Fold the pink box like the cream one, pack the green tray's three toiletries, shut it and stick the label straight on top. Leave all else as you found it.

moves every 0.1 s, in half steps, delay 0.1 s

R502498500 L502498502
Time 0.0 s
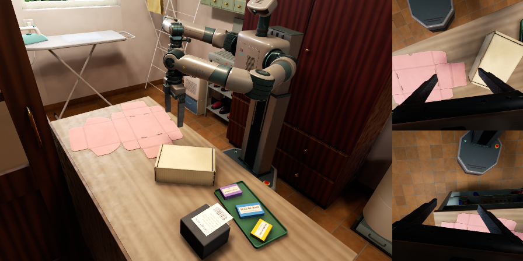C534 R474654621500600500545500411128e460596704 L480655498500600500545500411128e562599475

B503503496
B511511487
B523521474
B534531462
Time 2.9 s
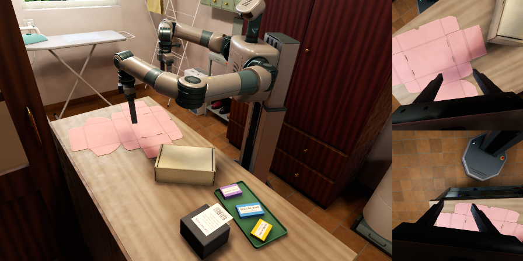C534 R461659606500600500550500414085e459599690 L433663511507600502528500404094e497603460

R535546411498418500486e463528407 L514578638508482484488
R535546411498416500500e467528405 L512594620508484484500
R535546411498414500486e469534407 L509606598506484484489
R535548413500414500500e473536401 L506606562506486486500
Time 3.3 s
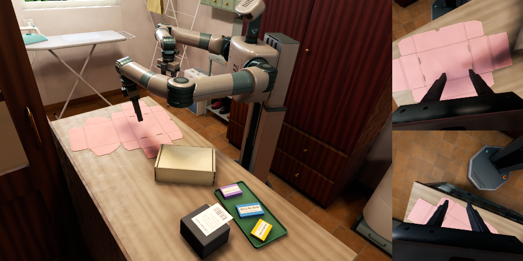C534 R466667593500600500583500444057e453603676 L435676533516598507537501407071e488610473

R535550413500414500485 L505592532506488488500
R533556417498416500500 L504572510504492492500
R530562425498420500486 L504554502
R524574443498424500500 L502532500
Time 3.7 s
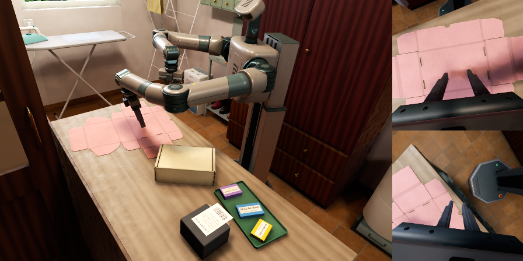C534 R472675579500600501599500488028e449609660 L435692541523597511543500410060e485620479

R517584463498428502486 L502516502
R509578480498434502500
R504564492498444500500
R500540498500462500500
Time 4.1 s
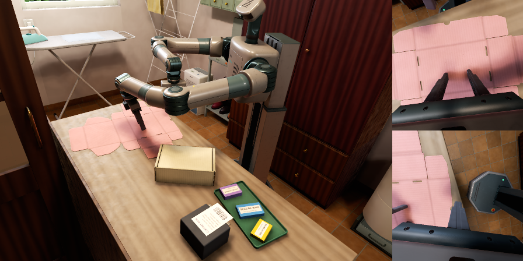C534 R475687571500600500596500528000e448618651 L435694541523597511544500410060e485622480

hold
R500506500500492500500
hold
hold
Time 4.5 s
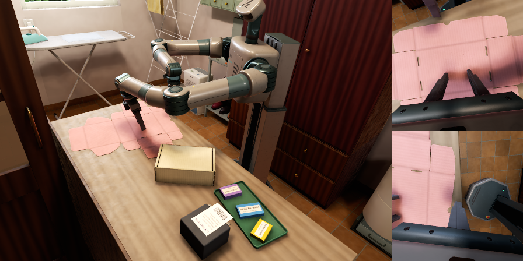C534 R475692571500600501590500544000e449621651 L435694541523597511544500410060e485622480

hold
R498508500 L502514500
R496518500 L502520500
R494524498 L502524500
R492522496 L502528500
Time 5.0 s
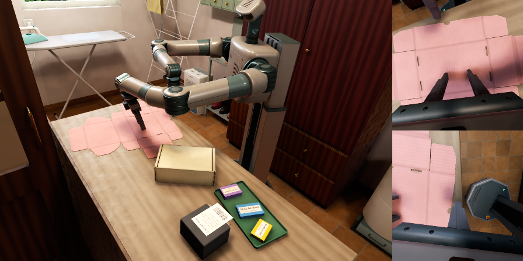C534 R474694571500600500590500544000e449622651 L435694541523597511544500410060e485622480

R488516494 L502528500500500500500
R484508492
R482500493
R482498495498500502500
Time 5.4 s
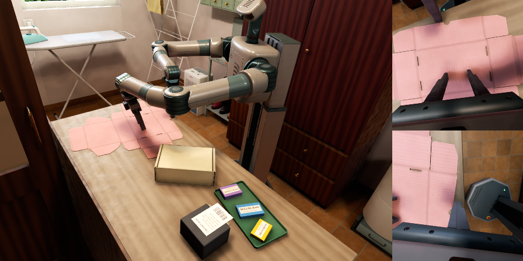C534 R473696570500600500590499544000e449624651 L435694541523597511544500410060e485622480

R488494496496500508500
R490486496492500516500
R492478496487500526500
R490470494483500535500
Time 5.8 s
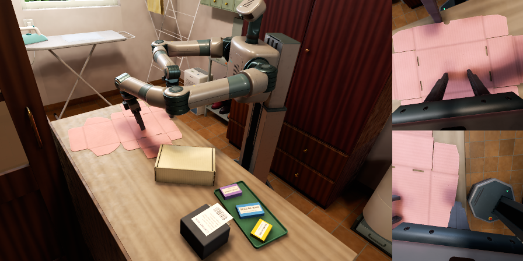C534 R472695570496600498590504544000e449623651 L434694541523597511544500410060e485622480

R486464492479500541500 L508528502
R480458491479500545500
R470454485477500545500
R459452477479500543500
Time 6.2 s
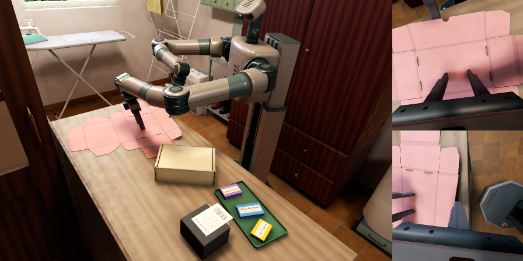C534 R470691569476596489586527543000e449621652 L434694541522597511545500410060e485622480

R445454470483500535500
R433460464487500524500
R419468458490500516500
R413478457492500512500
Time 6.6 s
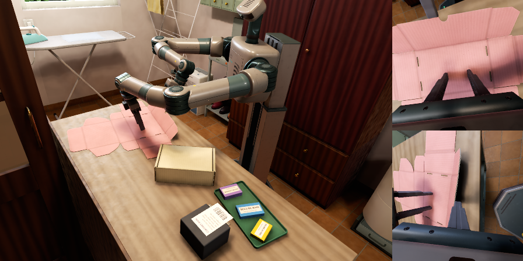C534 R463683565460590480580544540000e448617651 L434695540521597511545500410060e485622480

R411490459e500488502
R413504459496502508500
R419526462
R431540470
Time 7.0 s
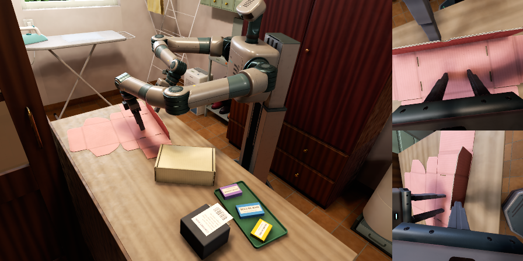C534 R450682558456587478578549539000e448615652 L434695540521597511545500410060e485622480

R449546478
R466542487
R480530493
hold
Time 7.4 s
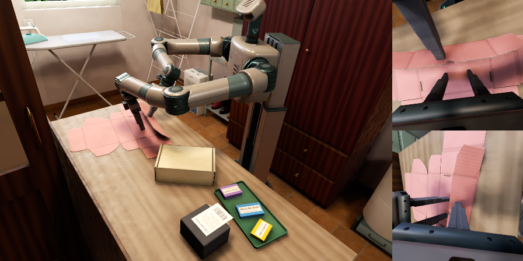C534 R442687555455587478578550538000e448619650 L434695540521597511545500410060e485622480

hold
hold
hold
hold
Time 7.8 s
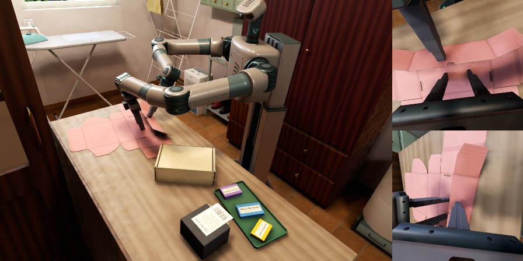C534 R442688554455586478578550538000e449620650 L434695540521597511545500410060e485622480

R494512500
hold
hold
hold
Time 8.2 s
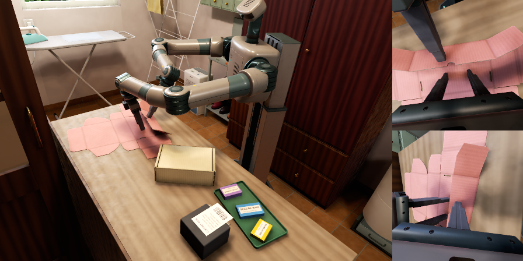C534 R442688554455586478578550538000e449620650 L434695540521597511545500410060e485622480

hold
R486516498500498500500
R480520495
R478522495
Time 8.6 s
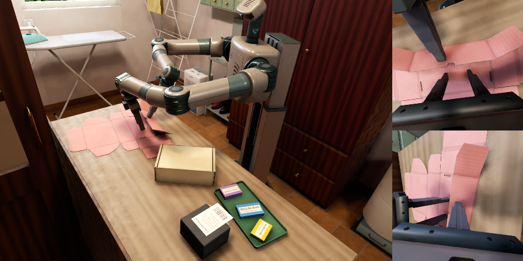C534 R442689554455586477577550538000e449620650 L434695540521597511545500410060e485622480

R482516499
R495494518502500500500
R511468544504500496500
R533454581506500492500
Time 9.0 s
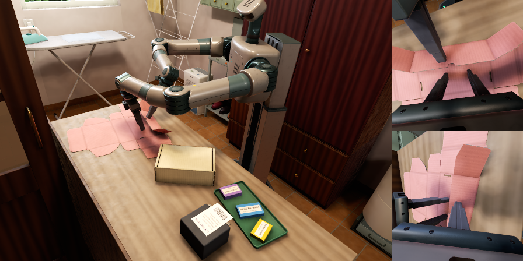C534 R441689555456587477578550539000e449620651 L434695540521597511545500411060e485622480

R555452610508502486500
R568472618503516480500e513470594
R568496614499532474500e517494586
R557518608495550470500
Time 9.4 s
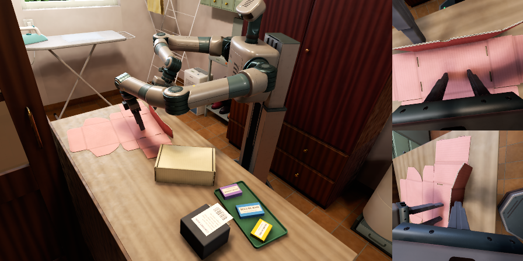C534 R448682571462590481582543537000e450615662 L434695540522597511545500411060e485622479

R539528605491562466500
R499532596489570464500
R458530581489576462500
R420520556489580460500
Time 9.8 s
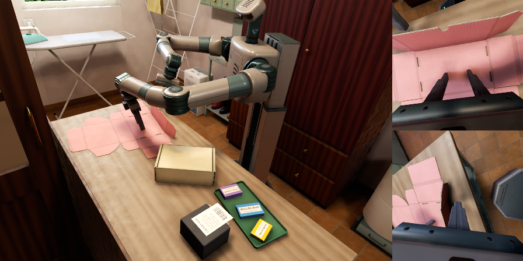C534 R453686587473595486596528506000e453618676 L434695541522597511545500411060e485622480

R399512531489582458500
R392504497487584458500
R397502467487584460500e485510458
R416500437487582462500
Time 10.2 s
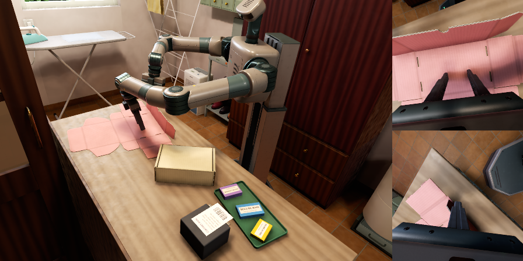C534 R438689591491599489592504461000e456621683 L434695541522597511545500410060e485622479

R439500412487580462500
R475506397487574466500
R507516394489568468500
R545524405491556474500
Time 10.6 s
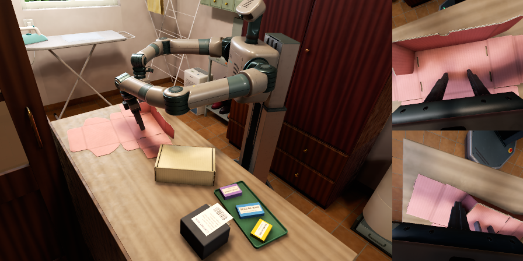C534 R429689578505598483566484427000e452624672 L434695541522597511545500410060e485622480

R568526422493544480500
R572520448494528488500
R563512470496514494500
R542504487e500502498
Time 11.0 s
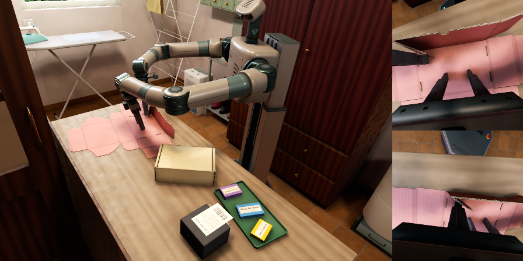C534 R438693566511597478545475414000e451629664 L434695541522597511545500410060e485622480

Re500498500
hold
hold
hold
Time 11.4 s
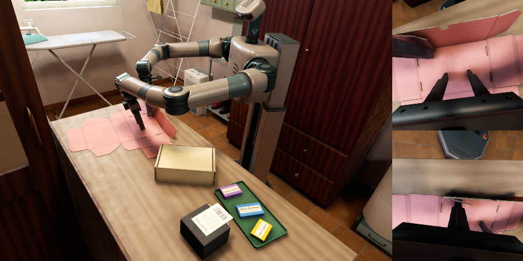C534 R442693565511597477544474414000e451629664 L434695541522597511545500410060e485622480

R478502507504500502500
R452500515508500504500 L510524502
R427488542512500506500 L510502502
R412474567514500506500 L510478496502502496491
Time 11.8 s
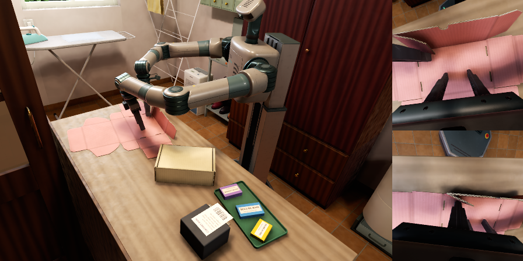C534 R438693567510597479544476413000e451629664 L434695541522597511545500410060e485622480

R396468575514500508500 L509458460500500498500
R384472568514500508500 L503446418500500502473
R371480544516500510500 L500454374496500508500e538468427
R361492522518500509500 L497476348494500512482e553476412
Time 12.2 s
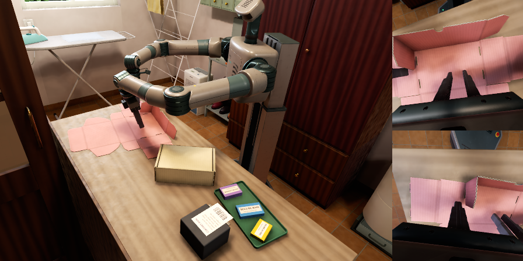C534 R421689578507599486545484412000e451624665 L435689534522597511544500410033e487620476

R354508506518500509500 L495494336490500516500e557482412
R356522498516500510500 L495504332491498520485e567490408
R378526498514500510500 L495508332489498522500
R406524497512500510500 L499510340489498522500
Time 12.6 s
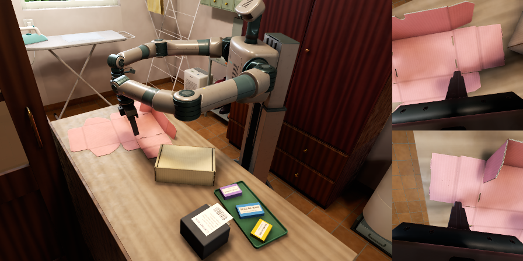C534 R398691579504600495545494411000e449621652 L434688508513599507545500411000e496616461

R444516498 L510522370489500520500
L515528405491500518500
R492504500502500504500 L514526448492500512500
hold
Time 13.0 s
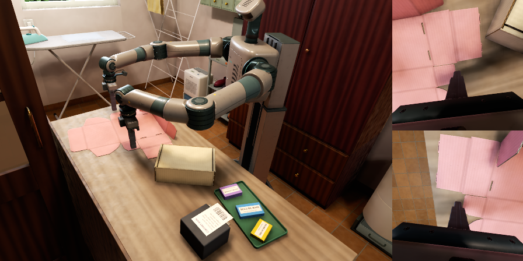C534 R389693578501600500545499411000e449621640 L435691488502600502545501411000e508617448

hold
hold
hold
hold
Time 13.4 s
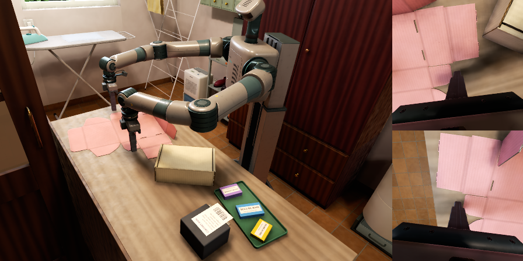C534 R388693578500600500545500411000e449621639 L435693486500600500545500411000e510618446

R502498502
hold
L504496504
hold
hold
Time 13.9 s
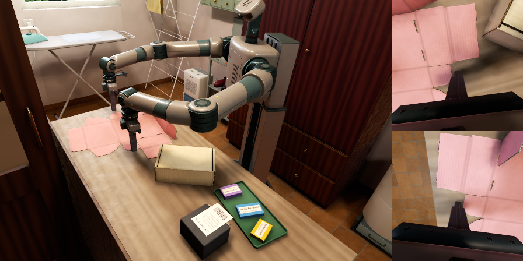C534 R388693578500600500545500411000e449621639 L436693486501600500545500411000e510618446

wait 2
R508506500 L502508504500500502500
R512514500 L502516506
R512518498 L502522508
R510516496 L500520510
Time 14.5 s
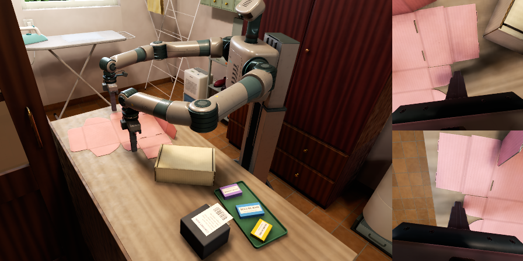C534 R389694578500600500545500411000e449621640 L436694486500600500545500411000e511618446

R510510492 L496512514
R510504486 L495504518
R512500486 L493502520
R510498486498500498500 L494500516
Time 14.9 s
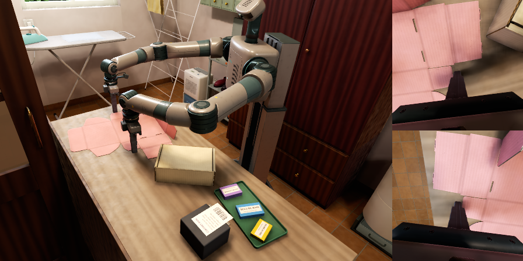C534 R390696577500600500545500411000e449622639 L435696488500600500545500411000e510619447

R508492490490500494500 L496500512
R508484490480500491500
R508474488468500485500
R510464484459498481500
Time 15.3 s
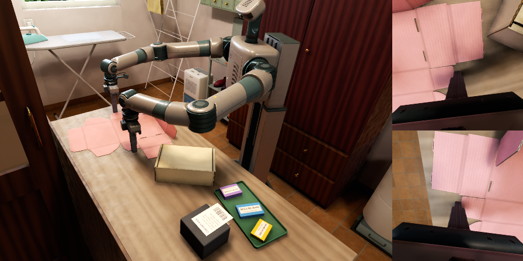C534 R391695576501600498545497411000e449623640 L435696488500600499545499411000e509619448

R515456474455500477500
R521452463453498477500
R528456447459500479500e500508502
R536462433470498485500 Le492498506
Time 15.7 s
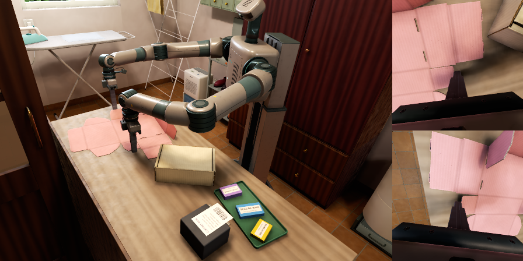C534 R391689575512597477543474414000e449624645 L435696488501600499546499411000e509619448

R544474419480498491500
R542476423
R546494419498500498500
R545516415502500500500
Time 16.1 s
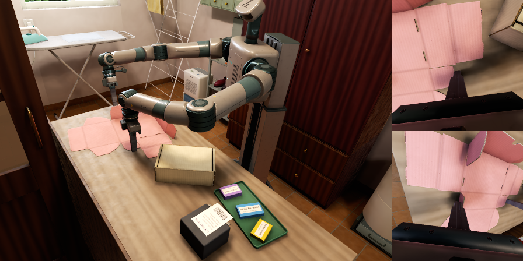C534 R397684563518592464542460418000e449625644 L435696489500600500545500411000e509619448

R542538423504500502500
R534552437504500502500
R525560459
R515562478 L498500506
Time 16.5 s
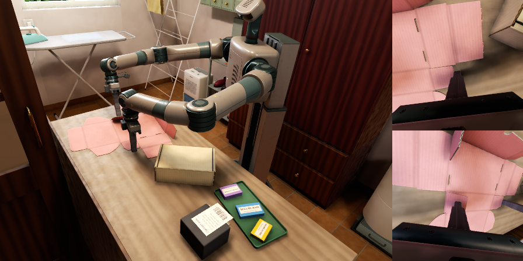C534 R403689551518592466542462418000e449627637 L435696489500600500545500411000e509619448

R508544490500500502500 L496500510
R504530498 L494500514
R504528498 L494494516510500504500
L492486516520500509500
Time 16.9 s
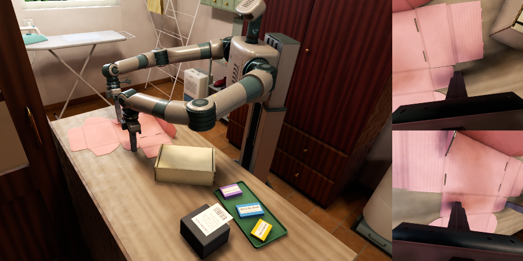C534 R405693548516593467542463417000e450630634 L435696489500600499545499411000e508619448

L493474518532500515500
L491462522541502521500
L487456530545502523500
L481452541547502525500
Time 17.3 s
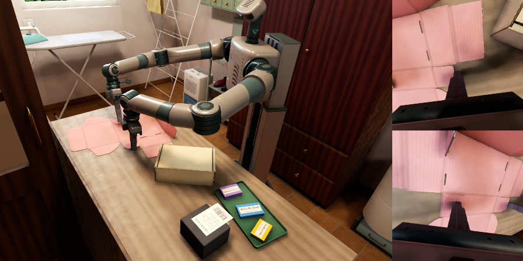C534 R405694548516593467543463417000e450630634 L434693490494599511545513412000e513620444

L472454557541500521500
L464460573532500515500
L457472591520502509500e467506525
L455478591e451496538
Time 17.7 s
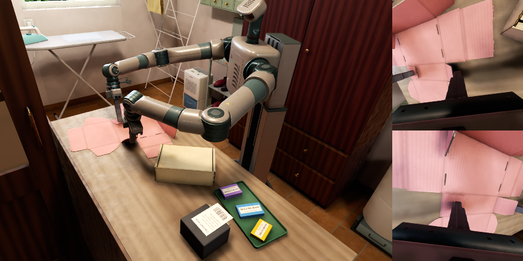C534 R405693548516593467543463418000e450630634 L431686496483593532542536417000e519623440

L455496593502500502500
L455516593498500500500
L459536583496500498500
L466550565494500498500
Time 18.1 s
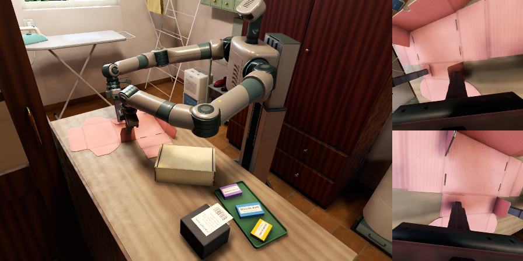C534 R405693548517593466543462418000e450630634 L424685511482592536541540418000e511623446

L477548543
L487540524
L494524512
hold
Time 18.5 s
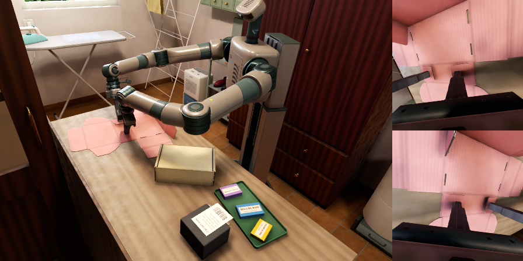C534 R405693548517593466543462418000e450630634 L420692519483593533542537417000e504626453

hold
R498488512504500500500e498484500 L508480486498500498500
R489452528508500502500e494456508 L519456465494498496500
R472428561516500508500e490440516 L536434431486498492500
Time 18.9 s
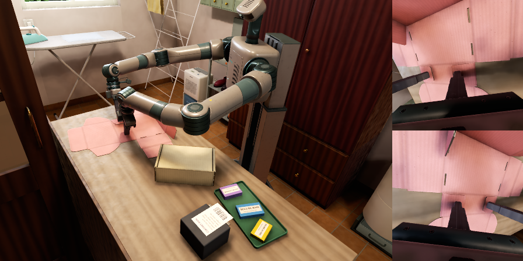C534 R405693548517593466543463418000e450630634 L420693519483593533542537417000e504626454

R465416589520500511500e491430532 L551424412480500489500
R489438598519502517500e492454566 L554434420483502483500
R521472593515502520500e499476600 L544452443489504474500
R554498576511502524500 L535466465497504466500
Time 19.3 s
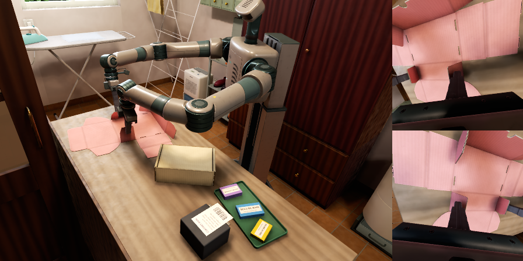C534 R400683558512596475544473414000e448621640 L426683508488596525544528415000e508618448

R583516543509502528500 L526466487499504458500
R606522511507502534528 L522462499501506452525
R625528470507504538500 L517462517500506446500
R632532442507504540540 L513470532502508442524
